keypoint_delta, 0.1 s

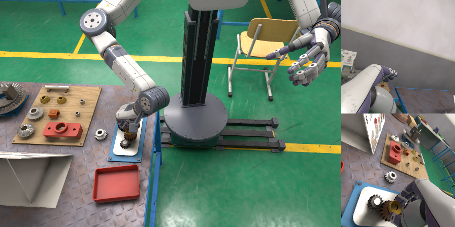R -150 712 495, 0 100 0, -92 0 40, 22, tips 17 29 124, 15 68 125, 3 64 125, -12 60 122, -28 62 110. L 268 363 446, -87 44 -23, -6 36 93, 96, tips 15 12 123, 21 -106 124, 4 -106 125, -13 -107 122, -28 -104 102. Base. Camera 1547, 0 78 63, 100 0 0

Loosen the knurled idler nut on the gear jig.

R498500501487500513513500487t505545475i505471488m501486494r500500500l500501500 L500500501 B500500500
